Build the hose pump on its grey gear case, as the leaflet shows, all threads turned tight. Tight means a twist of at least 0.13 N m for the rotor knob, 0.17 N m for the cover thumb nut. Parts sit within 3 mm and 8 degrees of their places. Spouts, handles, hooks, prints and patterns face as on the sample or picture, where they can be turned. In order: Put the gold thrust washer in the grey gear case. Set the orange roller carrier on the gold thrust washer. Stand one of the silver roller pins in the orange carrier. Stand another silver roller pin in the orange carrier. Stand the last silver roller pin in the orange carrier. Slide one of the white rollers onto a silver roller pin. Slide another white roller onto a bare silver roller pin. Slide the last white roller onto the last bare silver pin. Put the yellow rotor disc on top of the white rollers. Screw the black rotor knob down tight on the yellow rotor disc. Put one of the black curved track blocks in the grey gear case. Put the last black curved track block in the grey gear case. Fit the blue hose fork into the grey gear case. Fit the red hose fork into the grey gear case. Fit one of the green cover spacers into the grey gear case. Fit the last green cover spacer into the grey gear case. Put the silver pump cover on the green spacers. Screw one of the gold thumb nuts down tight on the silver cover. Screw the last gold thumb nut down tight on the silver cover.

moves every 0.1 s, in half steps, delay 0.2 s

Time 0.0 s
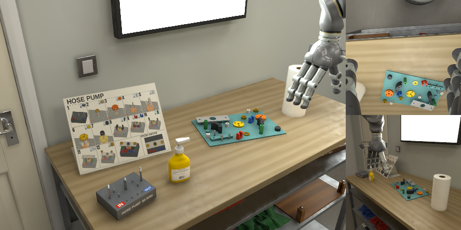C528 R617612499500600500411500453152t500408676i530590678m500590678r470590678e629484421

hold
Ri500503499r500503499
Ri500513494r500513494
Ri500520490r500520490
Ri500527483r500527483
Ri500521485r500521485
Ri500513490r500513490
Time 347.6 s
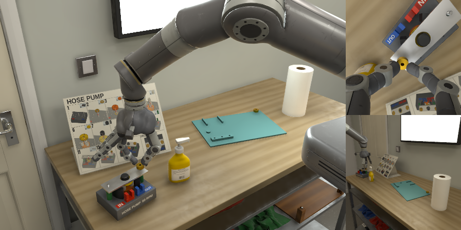C528 R472646456500600500400500505010t500482676i530625657m500515678r470624658e535527399

R500498500500394500500
R502500499500394500500
R500500500500394500500e510480539
R502500499500394500500
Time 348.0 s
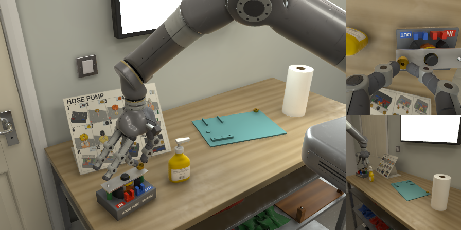C528 R473646456500600500429500430010t500482676i530624657m500515678r470624657e537521407

R502500499500392500500
R500498500500394500500e510488539
R501500502500400500500
R500502500500434500500
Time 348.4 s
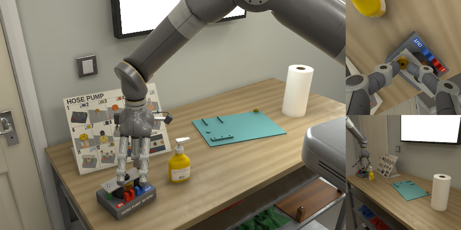C528 R473646456500600500503500400010t500482676i530624657m500515678r470624657e540516416

R502504499500470500500
hold
hold
hold
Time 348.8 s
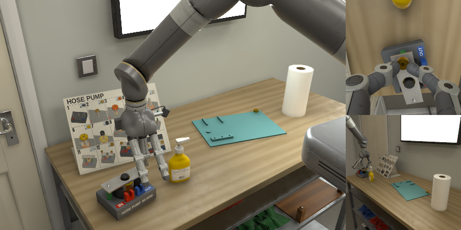C528 R473647456500600500544500410010t500482676i530624657m500515678r470624657e542515422

R500502500500504500500t500504500m500496500
R500502500500508500500t500505500m500495500
R500502500500514500500m500495500
R501500502500522500500t500505500m500494500
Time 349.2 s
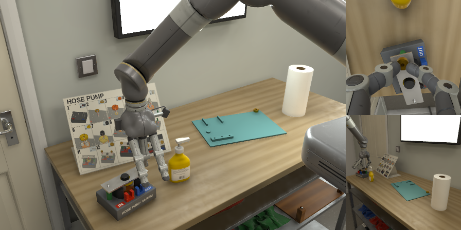C528 R473647456500600500542500409007t500484676i530624657m500514678r470624657e542515422

R499500502500552500500t500505500e492508477
R498502501500582500500t500501500m500497499
R498504501500596500500t500504498i500499501m500489495r500497503
R499504502500598500500t500509495i500495504m500482491r500493506e487518458
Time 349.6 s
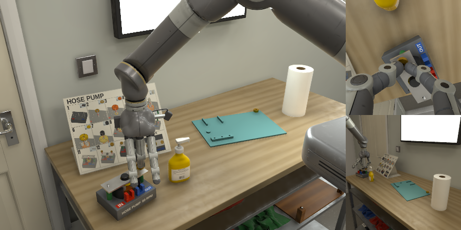C528 R473647456500600500513500401000t500488676i530624657m500512680r470625657e541516419

R499502502500598500500t500513494i500491508m500478489r500493506
R501502502502600499500r500492506
R501502502502598499500i500492506r500492506e489522459
R501502502500598500500i500492506r500492506
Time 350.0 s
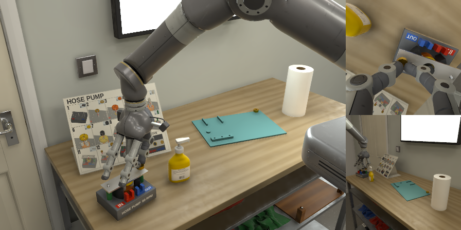C528 R473647456500600500442500418000t500488676i530618663m500511679r470618662e538519411

R501502504500598500500i500492505r500492505e490526461
R503502503500598500500i500493504r500492505
R502502501502598499500i500495503r500492505
R502502501502598499500i500494504r500492505e491532459
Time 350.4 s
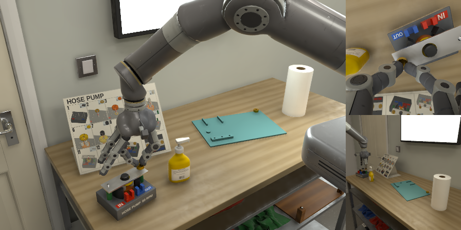C528 R472647456500600499402500480000t500488676i530608670m500511679r470608669e536524403

R502502501500596500500i500494503r500493503
R502502501500596500500i500496502r500496502e491536465
R502502501499598498500r500497501
R502502499499598498500i500497501r500496501
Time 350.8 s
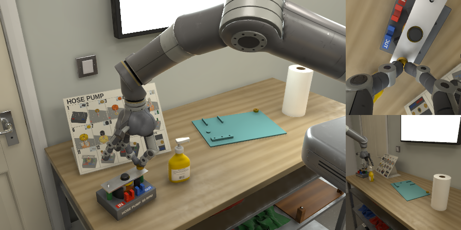C528 R472647457499600500415500552000t500488676i530601674m500511679r470599675e534530396

R504502499500598500500e494540464
R504502499500598500500
R501502498501596498500i500497501
R501502498499590498500e495542474
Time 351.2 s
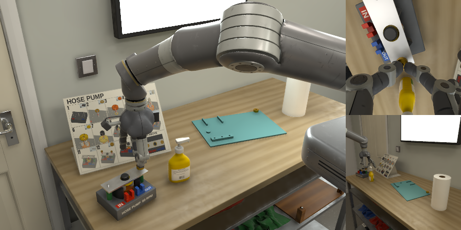C528 R473647457499600500474500597000t500488676i530597675m500511679r470594676e532538389

R501502498500556500500
hold
hold
hold
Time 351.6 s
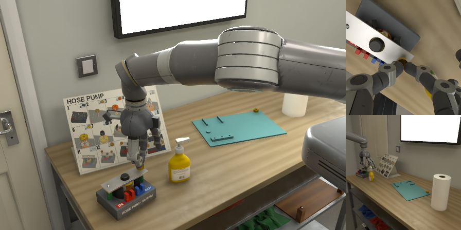C528 R473647457500600500526500596000t500488676i530595676m500511679r470594676e531546384

R499498498500494500500t500511494i500502499m500480490r500503499
R499494498500490500500t500504497i500514493m500490495r500512494
R499494498500486500500t500497499i500522487m500500498r500522488
R499494498498476501500t500494500i500519488m500504499r500521487
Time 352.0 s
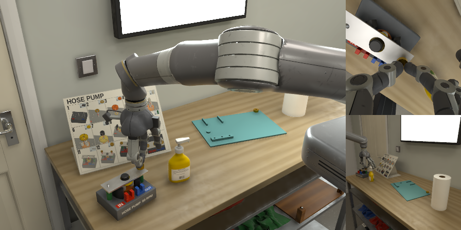C528 R473647457500600500524500597000t500488676i530596675m500511679r470596675e531546383

R500496500498446501500t500493501i500516489m500505500r500516489
R501500502500416500500t500496501i500511492m500504501r500511491
R499500502500404500500e505466526
R500498500500402500500
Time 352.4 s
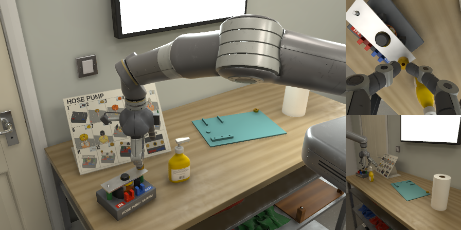C528 R473647457500600500493500600009t500483675i530620661m500515678r470620661e532542385

R499498498500402500500
R500498500500402500500e508464529
R500500500500402500500
R501500498500402500500
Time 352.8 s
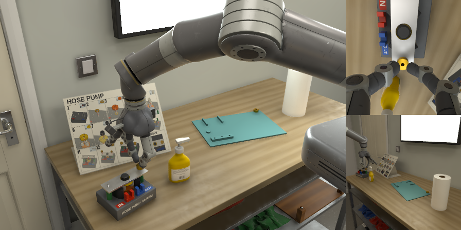C528 R472646456500600500427500568010t500482676i530624658m500516678r470625657e533534392

R500498500500402500500e508472531
R502498499500402500500
R501500498500402500500
R500500500500402500500e509476535
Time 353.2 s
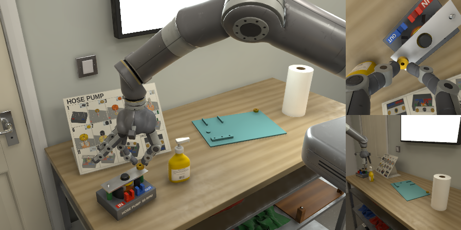C528 R473646456500600500400500499010t500482676i530624658m500516678r470625657e535527399

R501500502500402500500
R502500499500402500500
R502498499500402500500e509482535
R502498499500402500500
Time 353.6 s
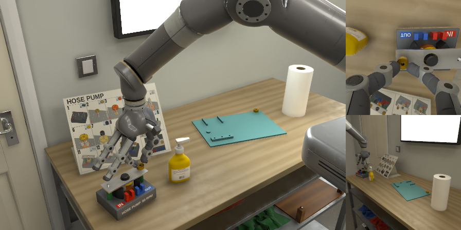C528 R472647456500600500429500430010t500482676i530624658m500516678r470625657e537521407

R502500499500402500500
R501500502500402500500e509486535
R501500502500402500500
R501500498500408500500
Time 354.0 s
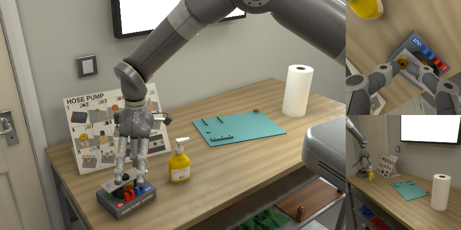C528 R473646456500600500496500400010t500482676i530624658m500516678r470625657e540517416

R502502499500440500500
R501504502500472500500
hold
hold
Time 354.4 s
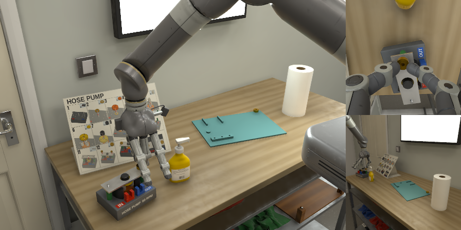C528 R473647456500600500551500414010t500482676i530624658m500516678r470625657e542515423

hold
R502500499498504501500t500504500m500495500e502500508
R500502500500508500500t500505500e503500512
R500502500500512500500t500505500m500494500e503500510
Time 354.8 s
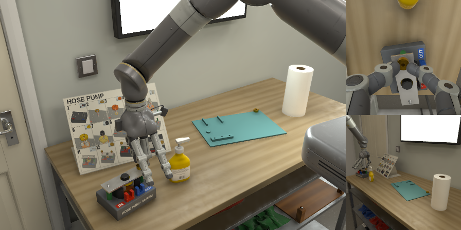C528 R473647456500600500552500414010t500482676i530624658m500515678r470625657e542515423

R500500500500522500500t500505500m500494500
R500502500500554500500t500505500m500494499
R498502501500584500500t500502499i500501499m500494497r500499501
R498504501500598500500t500506496i500498502m500486493r500494505
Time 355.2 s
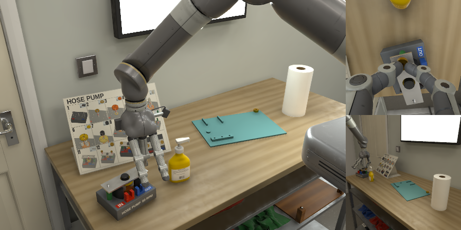C528 R473647456500600500538500407001t500488676i530624658m500512679r470625657e542515425

R499504502500602500500t500511494i500494505m500479489r500493506
R499502502500602500500t500512494i500491507m500478489r500492506e487514458
R499502502502600499500i500491507r500492506
R501502502502600499500i500494504r500492506
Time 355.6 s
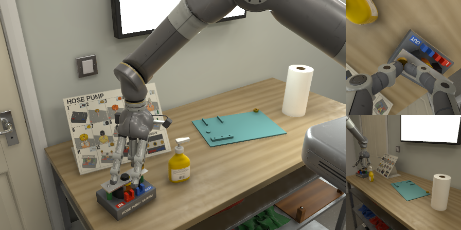C528 R473647456500600499465499406000t500488676i530618662m500511679r470619661e540517419

R501502504500602500500i500497502r500492505e491520459
R501502504500600500500r500492505
R503502503502600499500r500492505
R503502503502600499500r500492505e489526458
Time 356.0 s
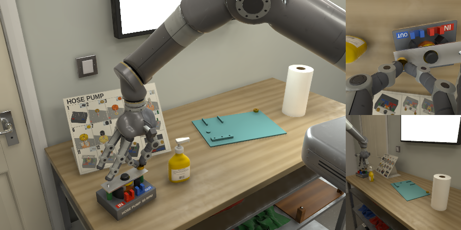C528 R472647456500600499414499449000t500487676i530606671m500511679r470611668e538521410

R502502501500600500500i500502498r500492505
R502502501500600500500r500493504
R504502501499600498500e489536459
R504502501501600498500
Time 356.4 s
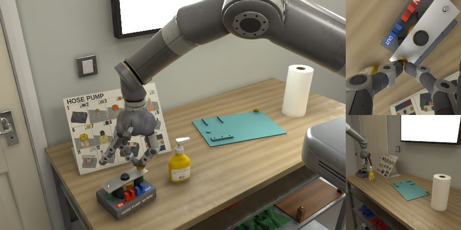C528 R472647456499600500403500523000t500487676i530605672m500511679r470601674e535526401

R504502499501600498500
R504502499500600500500
R504502499500600500500e493538467
R504502499500600500500
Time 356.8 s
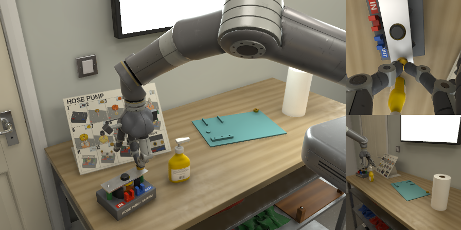C528 R472647457500600500454500589000t500487676i530602674m500511679r470597676e533533393

R501502498499592498500
R501500498499556498500e495528483
R499500498500518500500
hold
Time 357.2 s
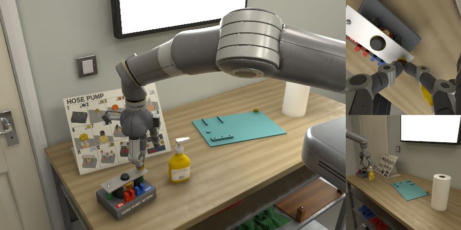C528 R473647457500600500523500597000t500487676i530602674m500511678r470597676e532540387

hold
R499498498500496500500t500511495i500503498m500481491r500502498
R499494498500490500500t500505498i500513491m500490495r500513492
R499494498500486500500t500497500i500521485m500501499r500522486
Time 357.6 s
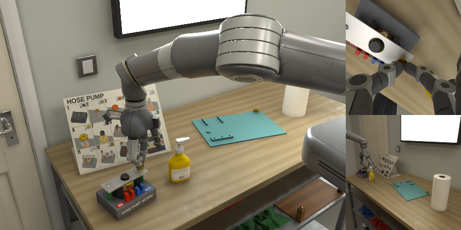C528 R473647457500600500526500597000t500487676i530602674m500511679r470597676e532542386

R499494498498478501500t500495500i500518487m500504499r500522485
R499496498498446501500t500494501m500505500r500516488
R500500500500416500500i500506495e504468524
R501498502500404500500t500498500i500506495m500501500
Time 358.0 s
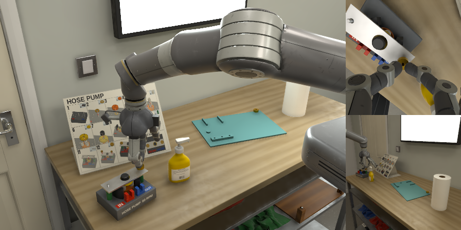C528 R473647457500600500510500599005t500485675i530618663m500513678r470619662e532540387

R500498500500402500500i500504496
R500500500500402500500e508468529
R500500500500402500500i500502498
R500500500500402500500i500505496
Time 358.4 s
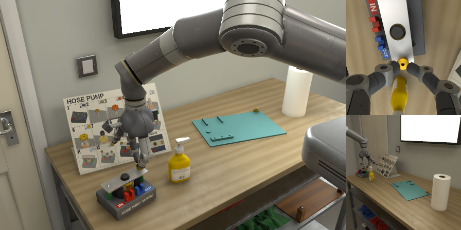C528 R473647457500600500441500581010t500482676i530622659m500516678r470624657e533532393

R500498500500402500500e509472533
R502498499500402500500i500502498
R499500498500402500500
R500500500500402500500e509478535
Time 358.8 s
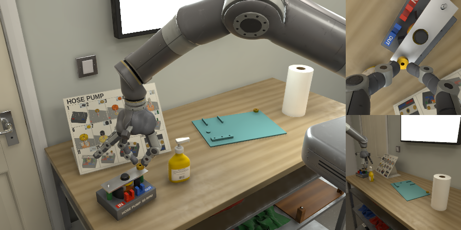C528 R473647457500600500402500518010t500482676i530625657m500515678r470624657e535526401

R502500499500402500500
R502498499500402500500
R502498499500402500500e509484535
R500500500500402500500
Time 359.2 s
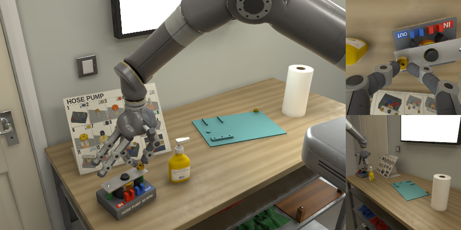C528 R473647456500600500417500445010t500482676i530625657m500515678r470624657e538520409

R500500500500402500500
R502498499500402500500
R502500501500402500500e509490533
R502500499500402500500
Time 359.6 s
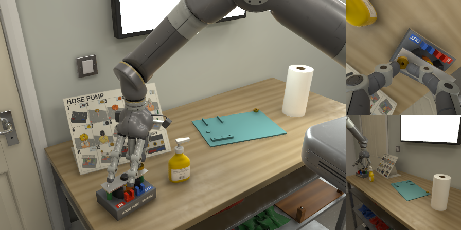C528 R473647456500600500478500403010t500482676i530625657m500515678r470624657e540517417

R500500500500408500500
R501502502500440500500
R501504502500472500500
hold
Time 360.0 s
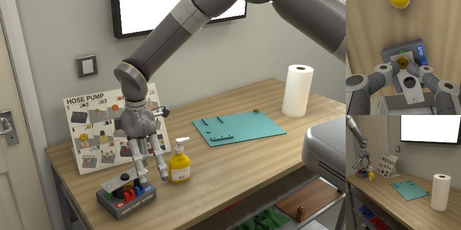C528 R473647456500600500546500411010t500482676i530625657m500515678r470624657e543515425

hold
R502500499
hold
hold
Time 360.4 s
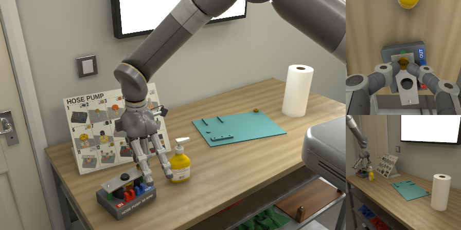C528 R473647456500600500552500415010t500482676i530625657m500515678r470624657e543515427

hold
R500500500500504500500t500505500m500495500
R500502500500508500500
R500502500500512500500m500495500
R500500500500522500500t500505500m500501500
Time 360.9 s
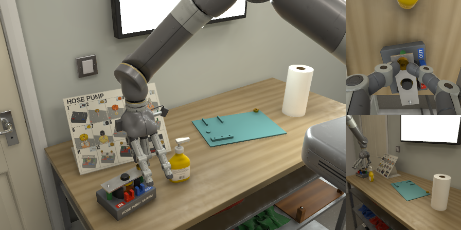C528 R473647456500600500551500414008t500483676i530625657m500514678r470624657e543515427

R500502500500554500500t500505500m500501500
R498502501500584500500t500501499m500495498
R500502500500596500500t500505497i500495504m500486495r500495504
R500502500500600500500t500510495i500493506m500479491r500493506e490512461
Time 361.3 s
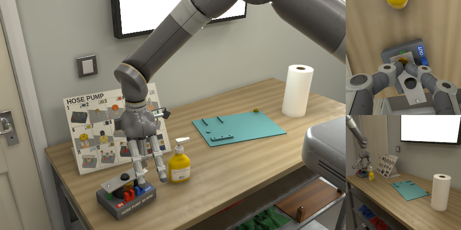C528 R473647456500600500530500405002t500489676i530625657m500513678r470624657e542515425

R499500502500602500500t500512494i500493506m500478490r500492506
R501500502500600500500i500492506r500492506
R501502502500600500500i500492506r500492506e489516458
R501502502500600500500i500492506r500492505
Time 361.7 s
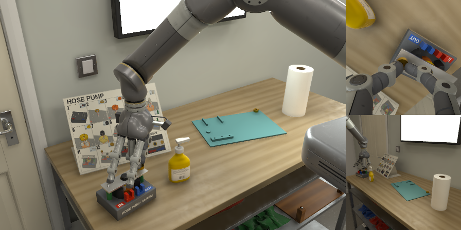C528 R473648456500600500456500410001t500488676i530619662m500512678r470618662e540517417

R501500502502600499500i500492505r500492505
R501500502502600499500i500492505r500492505e489522459
R502500501500598500500i500493504r500492505
R502500501500598500500i500493504r500492504e490526461
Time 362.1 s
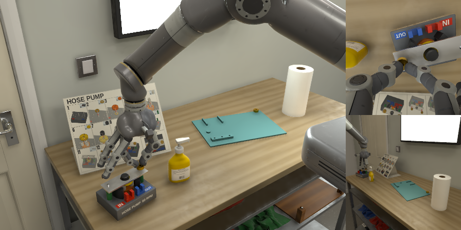C528 R472648456500600500406500466001t500488676i530609669m500512678r470608669e537521409

R502502501500600500500i500494503r500492504
R502502501502600499500
R502500501502600499500i500496501r500496502e490534461
R502500499500600500500
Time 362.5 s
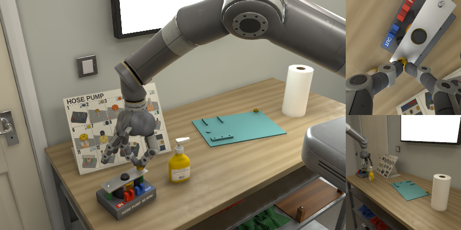C528 R472648457500600500409500541001t500488676i530600674m500512678r470598674e535526400

R502500499500598500500i500497501e491536465
R502500499500600500500
R502500499499600498500
R502500499500592500500e493540473
